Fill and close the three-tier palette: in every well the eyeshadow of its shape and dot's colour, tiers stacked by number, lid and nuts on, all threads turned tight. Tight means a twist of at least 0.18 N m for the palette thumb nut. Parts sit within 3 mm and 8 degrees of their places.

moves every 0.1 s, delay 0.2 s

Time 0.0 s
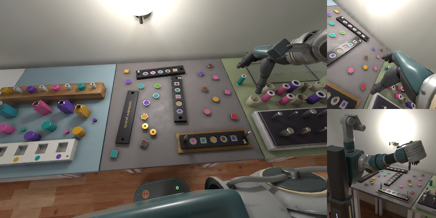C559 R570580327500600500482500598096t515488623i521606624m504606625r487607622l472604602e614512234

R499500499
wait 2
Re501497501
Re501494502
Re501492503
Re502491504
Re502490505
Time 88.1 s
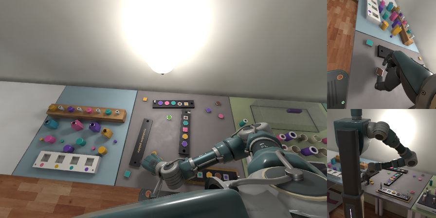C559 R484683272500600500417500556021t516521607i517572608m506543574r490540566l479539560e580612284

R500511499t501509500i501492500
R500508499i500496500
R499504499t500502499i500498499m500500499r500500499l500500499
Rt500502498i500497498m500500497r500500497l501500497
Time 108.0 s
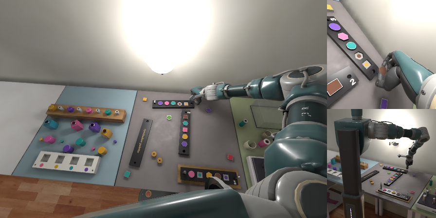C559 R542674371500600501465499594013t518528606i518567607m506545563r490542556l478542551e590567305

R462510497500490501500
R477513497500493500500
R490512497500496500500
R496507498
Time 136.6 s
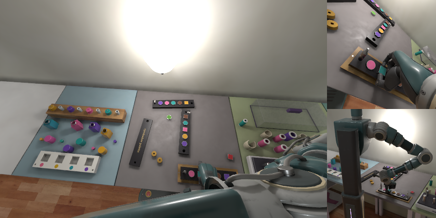C559 R544684266500600500510500600012t517528607i518565608m506545563r490543556l478542551e607594267

Rt500497500i500502500
Rt499495500i499506500m500500502r500499501l500499501
Rm500499506r500499502
Rr500498506l500499504
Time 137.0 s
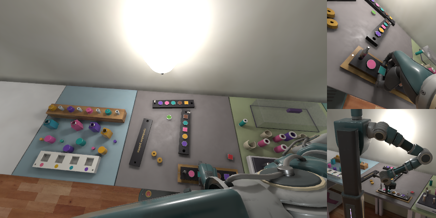C559 R544684266500600500510500600016t517525607i518567608m506545563r490543556l478542551e607594267

R499500500m500500506r500499504l501498506
Rm500500506r500499507
Rr500499505l500500503
Rr500499504l500500502
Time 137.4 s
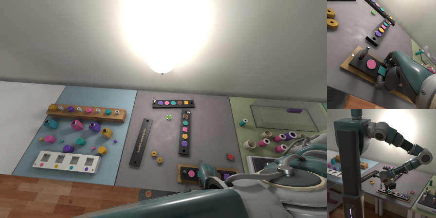C559 R544684266500600500510500600022t516521607i517572608m506544570r490541561l478540556e607594267

Rm500500501
Rm500500501r500500501
R499499499l501500501
R499493499500498500500
R498486502500494500500
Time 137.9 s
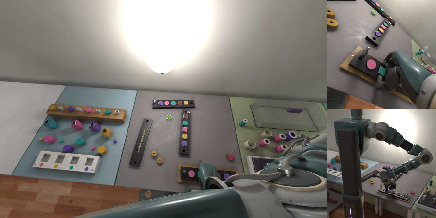C559 R544684266500600500510500600022t516521607i517572608m506544574r490540566l478540558e607594268

R496482516501485500500l500499501
R493481531501476501500e515462508
R490486543502469502500
R488492549503465502500
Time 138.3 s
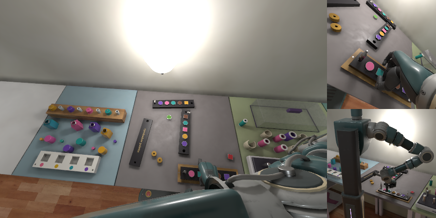C559 R543678271500600501495499600022t516521607i517572608m506544574r490540566l479539559e612585269

R488496552505464503500
R487497554507463504500
R488498553506463503500
R488499553505463500500e493489521
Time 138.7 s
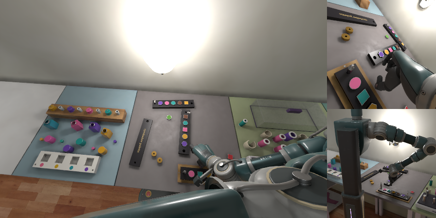C559 R539675288496600504455495589022t516521607i517572608m506544574r490540566l478539560e615575271

R487501553502464497500
R486502552499464495500
R488501544496467494500
R492500532495471494500
